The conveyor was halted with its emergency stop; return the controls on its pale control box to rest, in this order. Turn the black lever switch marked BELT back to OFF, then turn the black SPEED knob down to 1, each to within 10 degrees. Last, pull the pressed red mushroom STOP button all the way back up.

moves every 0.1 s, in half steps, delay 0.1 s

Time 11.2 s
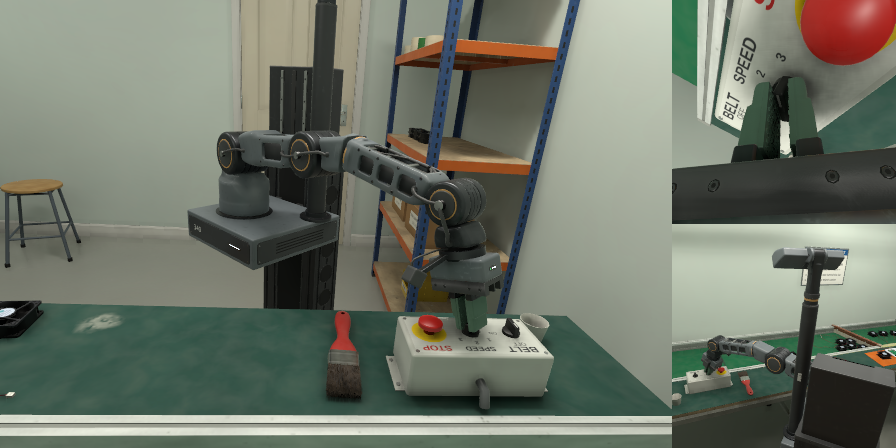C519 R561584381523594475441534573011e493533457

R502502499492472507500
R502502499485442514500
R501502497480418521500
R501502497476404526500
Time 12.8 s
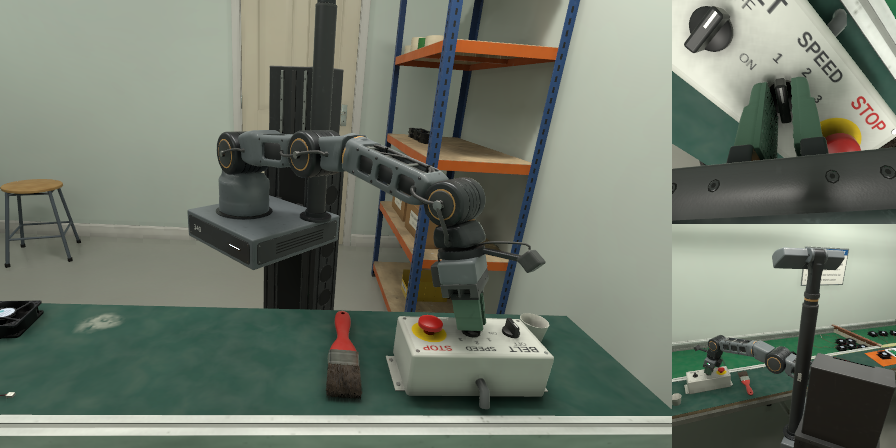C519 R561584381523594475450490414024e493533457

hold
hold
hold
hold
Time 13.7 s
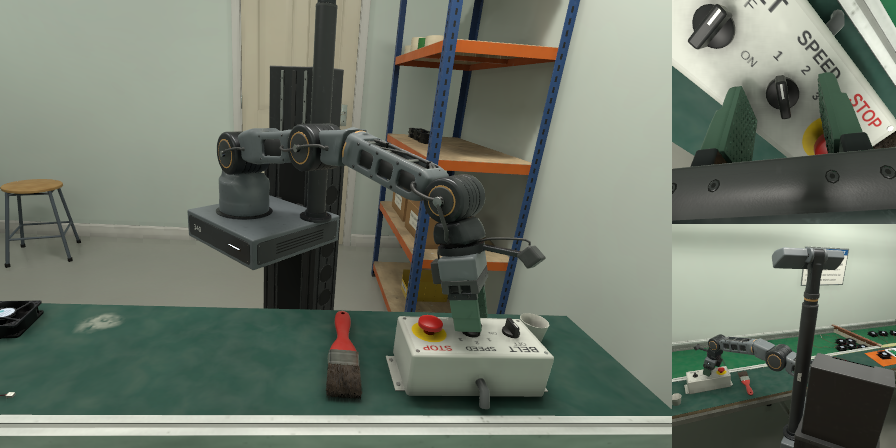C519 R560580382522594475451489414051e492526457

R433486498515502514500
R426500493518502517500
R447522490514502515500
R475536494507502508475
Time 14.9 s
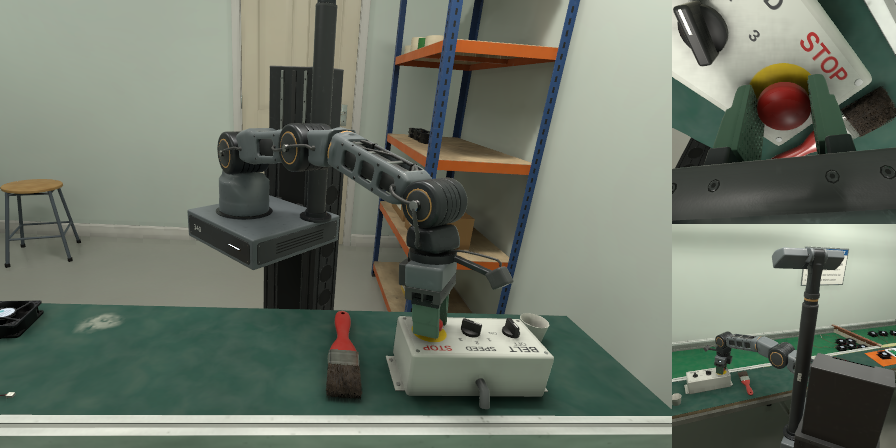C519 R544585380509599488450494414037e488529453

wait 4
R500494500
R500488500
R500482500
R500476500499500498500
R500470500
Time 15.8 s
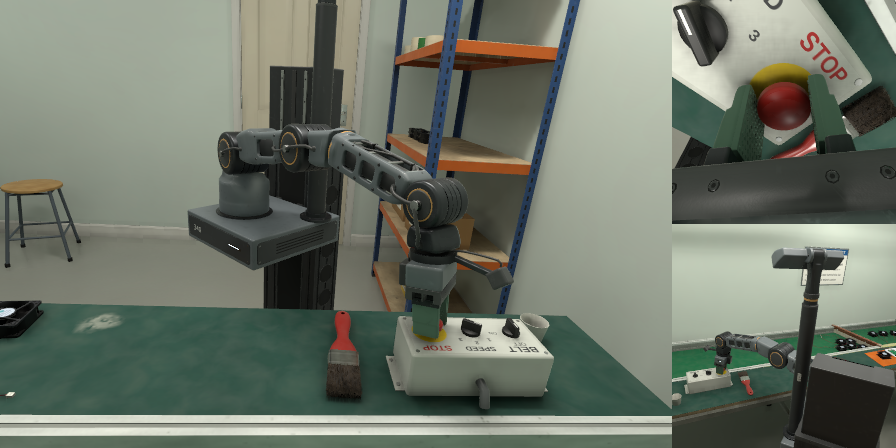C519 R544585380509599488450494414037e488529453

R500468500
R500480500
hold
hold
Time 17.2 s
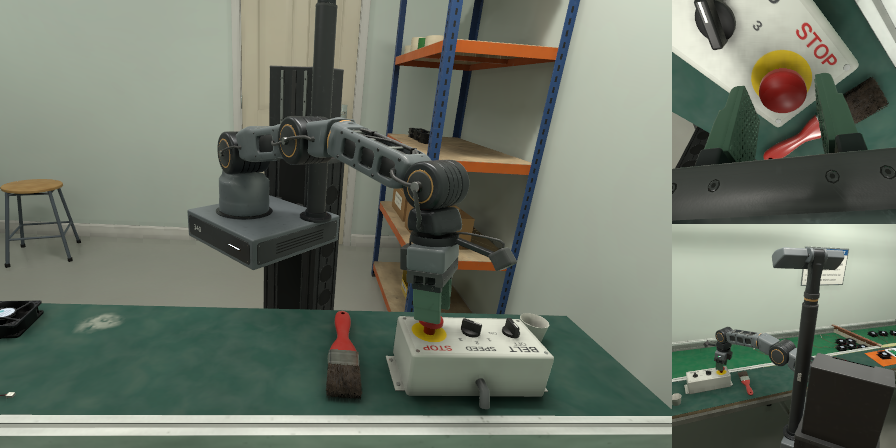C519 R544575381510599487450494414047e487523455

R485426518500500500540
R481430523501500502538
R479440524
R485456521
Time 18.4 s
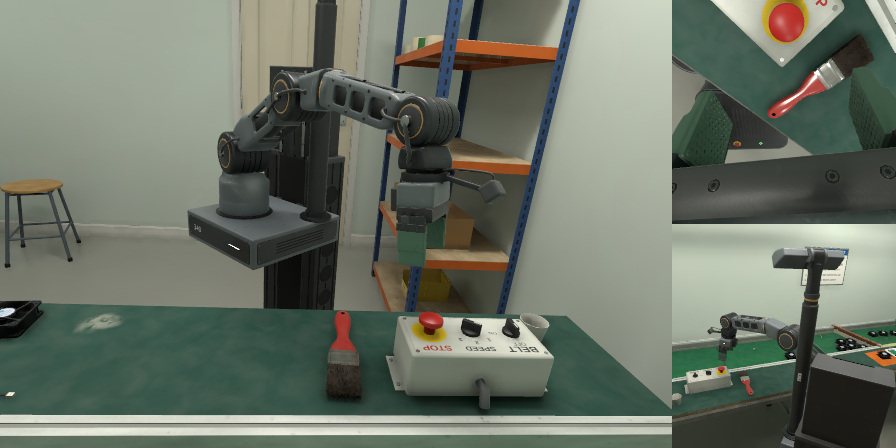C519 R539557387509599487450494414094e483505461

hold
hold
hold
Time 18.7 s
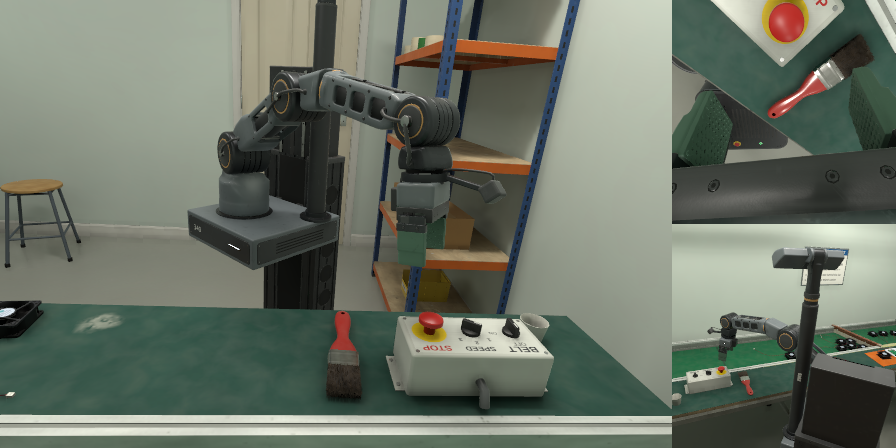C519 R539557387509599487450494414094e483505461

hold
hold
hold
hold
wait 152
done
